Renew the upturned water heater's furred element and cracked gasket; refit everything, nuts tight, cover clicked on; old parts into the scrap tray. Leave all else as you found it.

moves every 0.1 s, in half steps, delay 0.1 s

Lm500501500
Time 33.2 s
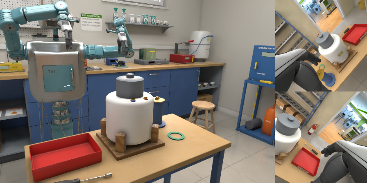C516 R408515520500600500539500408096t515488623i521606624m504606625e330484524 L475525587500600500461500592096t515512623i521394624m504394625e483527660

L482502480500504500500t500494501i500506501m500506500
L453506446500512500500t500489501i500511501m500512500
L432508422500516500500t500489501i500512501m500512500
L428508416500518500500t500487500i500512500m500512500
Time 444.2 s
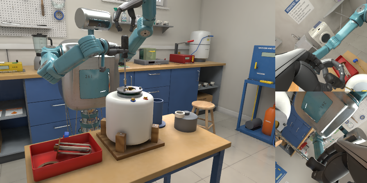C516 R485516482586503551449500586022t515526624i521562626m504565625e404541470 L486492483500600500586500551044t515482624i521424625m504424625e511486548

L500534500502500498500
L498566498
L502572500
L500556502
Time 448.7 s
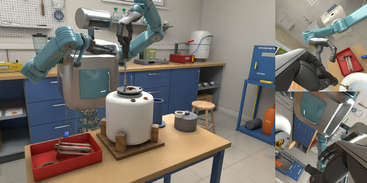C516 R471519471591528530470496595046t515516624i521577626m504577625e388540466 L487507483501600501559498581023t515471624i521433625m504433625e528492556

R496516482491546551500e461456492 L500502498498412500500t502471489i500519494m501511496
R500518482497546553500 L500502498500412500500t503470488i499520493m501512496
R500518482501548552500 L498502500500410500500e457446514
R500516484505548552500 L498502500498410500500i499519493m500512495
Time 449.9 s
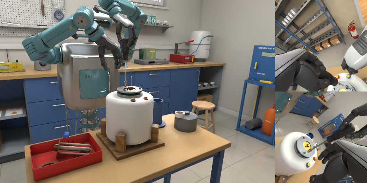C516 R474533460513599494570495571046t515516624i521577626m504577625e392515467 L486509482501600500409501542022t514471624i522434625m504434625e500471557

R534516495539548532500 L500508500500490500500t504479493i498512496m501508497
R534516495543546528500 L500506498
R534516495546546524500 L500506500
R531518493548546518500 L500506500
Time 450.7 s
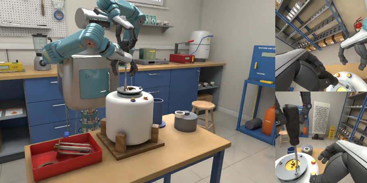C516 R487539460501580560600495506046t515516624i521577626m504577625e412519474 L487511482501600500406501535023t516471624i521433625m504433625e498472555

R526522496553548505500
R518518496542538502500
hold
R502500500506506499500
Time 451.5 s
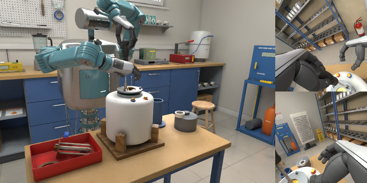C516 R492542460520557579597500475046t515516624i521577626m504577625e403529469 L487511482501600500406500535023t516471624i521433625m504433625e498472555

L496500496
L496502496504500502500
L496502496
Le503510490
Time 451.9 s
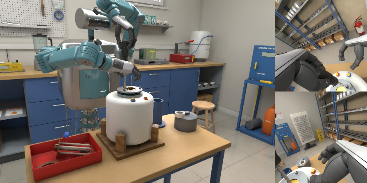C516 R492542460520557579597500475046t515516624i521577626m504577625e403529469 L486511482500600502406499535023t516471624i521433625m504433625e497472554

L498500498
hold
L500500500
R498500500
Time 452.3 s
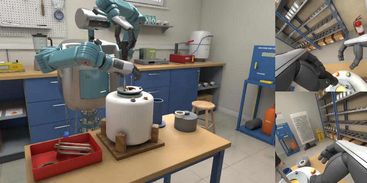C516 R492542460520557579597500476046t515516624i521577626m504577625e403529469 L485511481500600502406499535023t516471624i521433625m504433625e497474553

hold
hold
L500498502
hold
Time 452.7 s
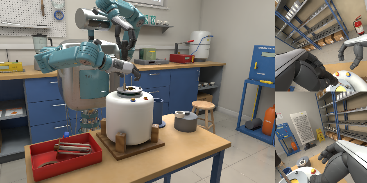C516 R492542460520557579597500476046t515516624i521577626m504577625e402529469 L486511481500600502406499535023t516471624i521433625m504433625e497474553

L500498504
hold
L500500502
hold
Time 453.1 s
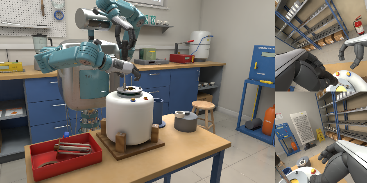C516 R492542460520557579597500476046t515516624i521577626m504577625e402529469 L486511482500600502406499535023t516471624i521433625m504433625e497473553

hold
hold
L500500500
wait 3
L498502500
L498504500
L500508500502502500500
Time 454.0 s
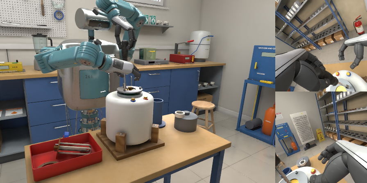C516 R492542460520557579597500476046t515516624i521577626m504577625e402529469 L485512482500600502406499535023t516471624i521433625m504433625e498473553

L500508500502508500500
L500506500500534500500
L500506502500564500500t502475491i500515495m500510496
L500506504500580502500t502472489i499517495m500511496
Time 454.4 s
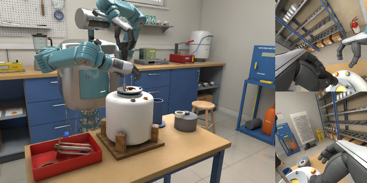C516 R492542460520557579597500476046t515516624i521577626m504577625e402529469 L485512482501600503410499544022t516471624i521433625m504434625e500474554

L500506504502584502500t503469488i499519494m500512496
L500506504502584500500
L502506504500578500500e565526526
L502506502500550500500
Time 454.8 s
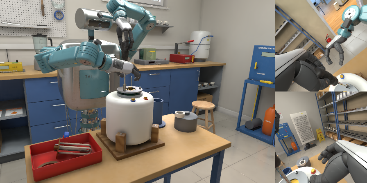C516 R492542460520557579597500475046t515516624i521577626m504577625e402529469 L485513483502600503450499586022t516471624i521434625m504434625e516477561

hold
hold
Lt502476491i500515495m501510496
hold
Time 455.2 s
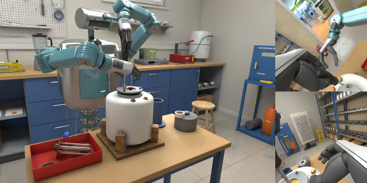C516 R492542460520557579597500476046t515516624i521577626m504577625e402529469 L486513483503600502470499595022t516471624i521433625m504434625e521479563

L500504502t504462482i499524491m501515494
L500508500t504463482
L500510500t502480493i499512496m500507497
Lt500501500i501500500m500500501
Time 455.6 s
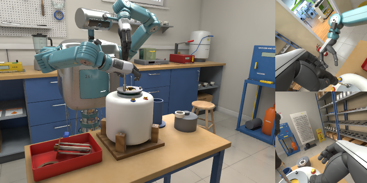C516 R492542460520557579597500476046t515516624i521577626m504577625e402529469 L486514483503600502470499595022t516470624i521434625m504434625e521479563

Li501499500m500499500
Lt500502500i501498500m500498500
Lt500501500i500498500m500498500
Lt500502500i500497500m500497500
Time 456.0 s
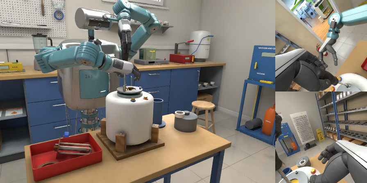C516 R492542460520557579597500476046t515516624i521577626m504577625e402529469 L486514483503600502470499595026t516473624i521432625m504432626e522479563

Lt500503500i500497500m500496500
Lt500503500m500498500
Lt500503500i500499500
Li500501500
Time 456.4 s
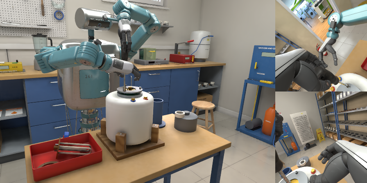C516 R492542460520557579597500476046t515516624i521577626m504577625e402529469 L486514483503600502470499595032t516476624i522428625m504428626e522479563

L504500500489486515500t499501500
L510502503472460543500
L517504506458442562500
L515506509454436569500e556522561
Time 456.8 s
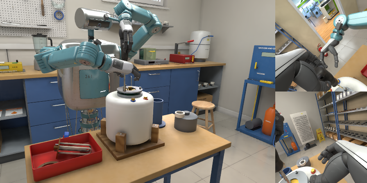C516 R492542460520557579597500475046t515516624i521577626m504577625e402529469 L486515483489599493458502591033t515477624i522429625m504429626e526481566

L509504505463448556500t500496500i500504500m500506499
L502502502483474528500
Lt500496500m500505500
L500500498500498500500t500501500i500504500
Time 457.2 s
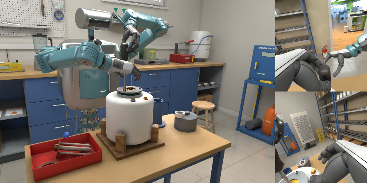C516 R492542460520557579597500476046t515516624i521577626m504577625e402529469 L487515483462584461429500570028t515475624i522432625m504433625e534485575

L500500500m500499500
L500500500500500500500t501490498i499505499m500503499
Lt503467489i499517494m500510496
Lt505459482i499523490m501514494
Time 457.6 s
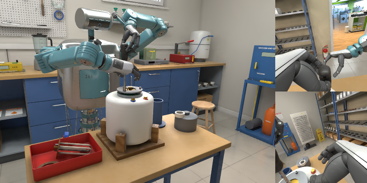C516 R492542460520557579597500476046t515516624i521577626m504577625e402529469 L487515483462584461428500570027t515476624i522434625m504433625e534484575

L500498500t505462483i499524490
L500492500500502500500t505462482i498526489m501515494
L502490500500518500500t505462483
L504492498500546500500t506458479i498529487m500517493
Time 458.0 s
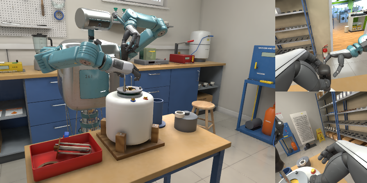C516 R492542460520557579597500476046t515516624i521577626m504577625e402529469 L487515483462584461429500570022t515472624i523434625m505434625e534485575

L504498496500566500500t505462482i500526489m501515494
L505498493500572502500t506457478i500529487m501516493
L503498494500574502500t507453474i499532485m501518493
L501498492498574500500t507449469i496534482m500520491
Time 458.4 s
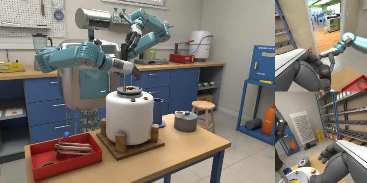C516 R492542460520557579597500476046t515516624i521577626m504577625e402529469 L487514483450584480462499593022t515472624i524435625m505435625e541494574

L499498494498560500500e499534464
Li499535482
L500498502500510500500t506453474i499532485m502518492
L500498502500502500500t507450469i499535482m502519491
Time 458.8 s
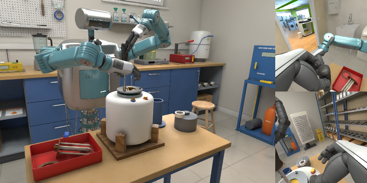C516 R492542460520557579597500476046t515516624i521577626m504577625e402529469 L487514482446584500501500600022t515472624i521435625m503435625e541502568

hold
L498498500500504500500
L498498498502526500500
L500498496502550500500
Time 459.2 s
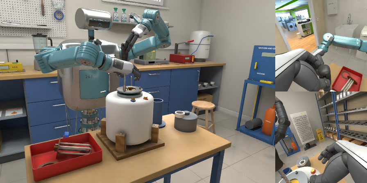C516 R492542460520557579597500476046t515516624i521577626m504577625e402529469 L487514482446584501503501600022t515472624i521435625m503435625e541502568

L499498494502562502500
L497498494500564502500
L496498496500566500500
L496498496500562500500
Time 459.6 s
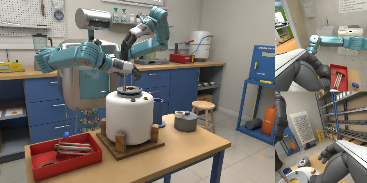C516 R492542460520557579597500476046t515516624i521577626m504577625e402529469 L487514482450584522541500591022t516472624i521435625m503435625e535507555

L498498498502540500500
hold
hold
hold
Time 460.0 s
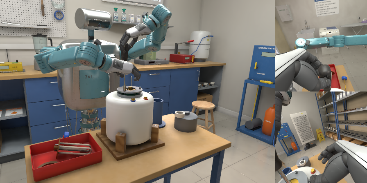C516 R492542460520557579597500476046t515516624i521577626m504577625e402529469 L487514481458584535565500576022t517472624i521435625m503436624e524506545

hold
L498498502502508498500
L498498502502516498500
L498498500502520500500t504449469
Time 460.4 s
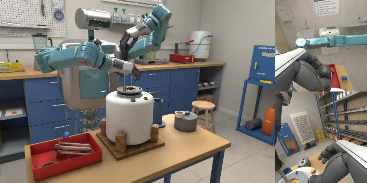C516 R492542460520557579597500476046t515516624i521577626m504577625e402529469 L487514482459584536566500575022t517472624i521435625m503436624e524506544

L498498500502520500500
L498500502502520500500
L498502502504520500500
L496498504502516498500e398472462
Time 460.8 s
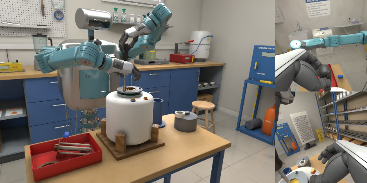C516 R492542460520557579597500476046t515516624i521577626m504577625e402529469 L487514481464584541575501566022t517472624i521435625m503436624e515504539

L495496507500510496500
L501496508e480492496
L503496508e494498499
Lt503449469e498500498
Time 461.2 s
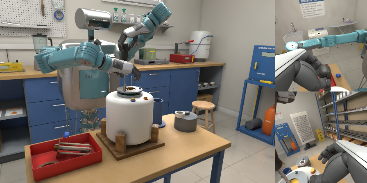C516 R492542460520557579597500476046t515516624i521577626m504577625e402529469 L487514481467584542580501560022t517472624i520435625m503436624e501501534

hold
Lt502454476i499530486m502516493
Lt499479493i500513496m501507498
Lt500501500i499500500m500499500
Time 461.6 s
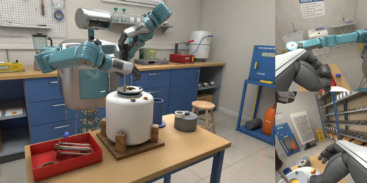C516 R492542460520557579597500476046t515516624i521577626m504577625e402529469 L487514481467584543580500561022t517472624i521435625m503436625e501500534

Lt500501500i499499500
L498498504500502500500t500501500i500498500m500498500
Lt500501500i500498500m500497500
Lt500504499i500496500m500495500
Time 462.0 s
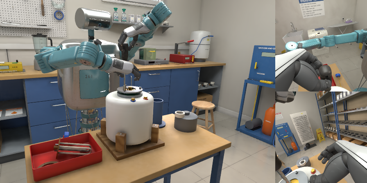C516 R492542460520557579597500476046t515516624i521577626m504577625e402529469 L487513482468584543580500560027t517475625i520432625m503435625e501500534

Lt499509499i500490500m500490500
Lt499507500i500492500m501493501
Lt499503500i501496500m501496500
Li501502500
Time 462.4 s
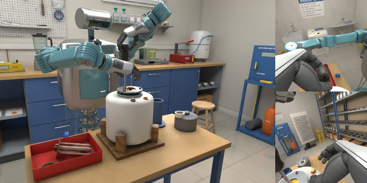C516 R492542460520557579597500476046t515516624i521577626m504577625e402529469 L487513482468584543580500560041t516482624i521424625m503426625e501500534

L504500496502494500500e548512516
L504502498502486500500i500502500e594520537
L506500501500480500500
L502504504502478502500
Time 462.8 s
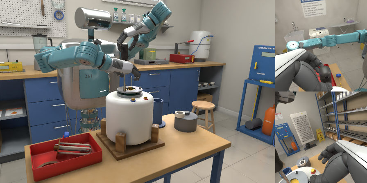C516 R492542460520557579597500475046t515516624i521577626m504577625e402529469 L487513481466584542577500563041t516481624i521426625m504426625e510502537

L498500500500478502500
L500500502500480500500
L502500502500480500500
L502500502498480500500
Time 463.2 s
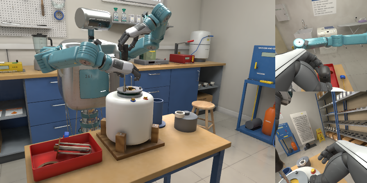C516 R492542460520557579597500475046t515516624i521577626m504577625e402529469 L487514482460584537567499574040t516481624i521426625m504426625e523505544

L500502502498480500500
L500500502500480500500
L502500502500468502500e538498541
L502500504500444500500
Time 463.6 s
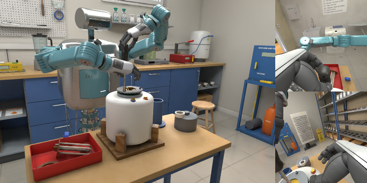C516 R492542460520557579597500476046t515516624i521577626m504577625e402529469 L487514482455584530555500583040t516481624i521426625m504426625e530506550

L503500508500422500500
L501502510500410500500e544462598
L497502510498408500500e520442588
L495502511498408500500e497430571
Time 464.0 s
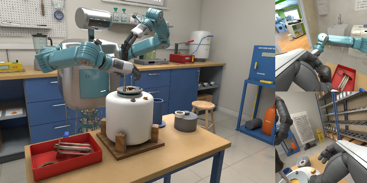C516 R492542460520557579597500476046t515516624i521577626m504577625e402529469 L487514482447584504507499600040t516481624i521426625m504426625e540502566

L495498511500408502500e474422547
L495502509500404502500
L492502505500398500500
L492502503500394500500
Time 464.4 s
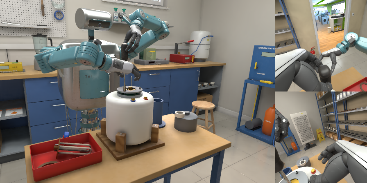C516 R492542460520557579597500476046t515516624i521577626m504577625e402529469 L487515483455584470443500582040t516481624i521426625m504426625e537486577

L490500503500392500500e385422449
L492500503500408498500t499496500i500504500m500504500e391442448
L494500503500448498500i500505500e432472466
L498502502500482500500t500496500i500505500m500504500
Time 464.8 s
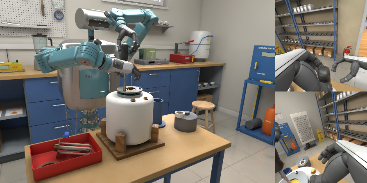C516 R492542460520557579597500476046t515516624i521577626m504577625e402529469 L487515483487584447403500524039t516481624i521426625m504426625e516471569

Lt500496500i500505500m500504500
Li500505500m500504500
Lt500501500i500501500m500504500
Lm500504500
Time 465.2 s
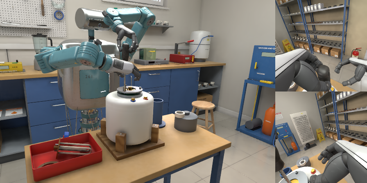C516 R492542460520557579597500476046t515516624i521577626m504577625e402529469 L487515483492584446401500516030t515477624i521432626m504432625e513470568

Lm500504500
Lm500504500
Lm500504500
Lt501483496i499511497m500504498
Lt503467490i499520493m501508496
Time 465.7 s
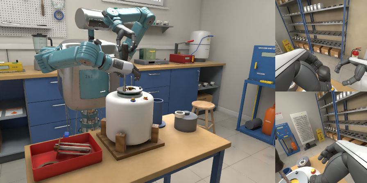C516 R492542460520557579597500476046t515516624i521577626m504577625e402529469 L487515483491584446401500516030t515479624i521432625m504437625e513470568

Lt503464487i499522492m501509495
L500496498t504461484i499525490m501513494
L500492498500508500500e520514496
L502492500500528500500t505458481i499528488m501516493e549526507
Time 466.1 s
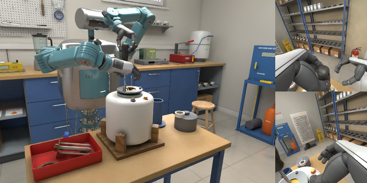C516 R492542460520557579597500476046t515516624i521577626m504577625e402529469 L487515483491584447401500517025t515475624i521434625m504436625e513470568

L506492499500546500500t506454476i499531485m501518491
L506492499498558502500t507450472i500534483m501519491
L504492498498552502500t505449471i499534483
L502492498498532500500i498533484m502516492
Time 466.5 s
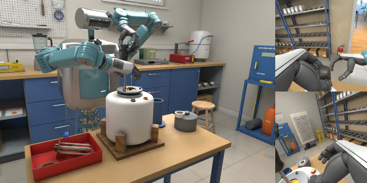C516 R492542460520557579597500476046t515516624i521577626m504577625e402529469 L487515483475584453412500547025t519477625i520436624m502438624e524476571

Lt502447469i500532484m503515493
hold
hold
L500490500498524504500t501448470
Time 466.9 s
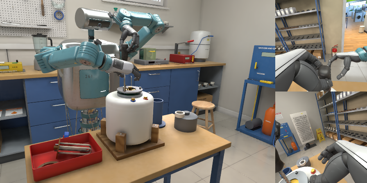C516 R492542460520557579597500476046t515516624i521577626m504577625e402529469 L487515483472585455416501554025t520476624i521436624m503438624e528479572

L502490498498548504500
L504490498498560504500e546544524
L502490496498556502500
L500490498498538502500t499448470
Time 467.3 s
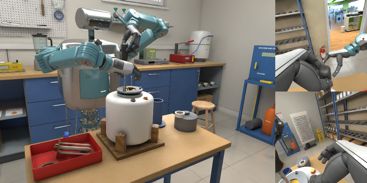C516 R492542460520557579597500476046t515516624i521577626m504577625e402529469 L488515482459585466437500577025t520477624i521436624m503438624e535485575

hold
hold
hold
Lt497470490i500517494m501508497
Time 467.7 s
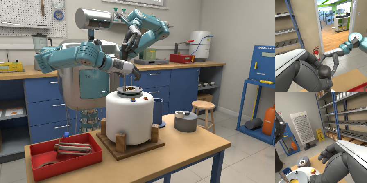C516 R492542460520557579597500476046t515516624i521577626m504577625e402529469 L487515482456585470445501583025t520476624i521436624m503438624e538489576

Lt501500500i500501500m500501500
Lt500501500i500499500m500499500
Lt500501500i500499500m500498500
Lt501501500i500499500m500497500
Lt500502500i500497500m500497500
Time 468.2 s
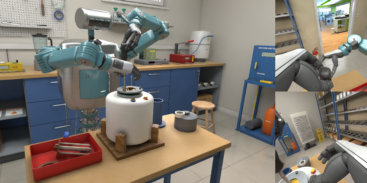C516 R492542460520557579597500476046t515516624i521577626m504577625e402529469 L487513482455584469446501584028t520479625i521434625m503437624e538488576

Lt498506499i500490500m500491500
L500504500t497504499i500488500m500491500
Lt496501500i500493501m501493501
Li500499500m501496501
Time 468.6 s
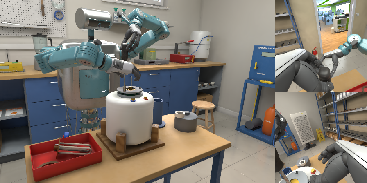C516 R492542460520557579597500476046t515516624i521577626m504577625e402529469 L487513482454584470446501584040t519483624i521426625m503429624e538489576

L500502498501520494500t498498500i500503500
L500502496502556484500
L499500494504582476500t499499500
L499500492504592474500
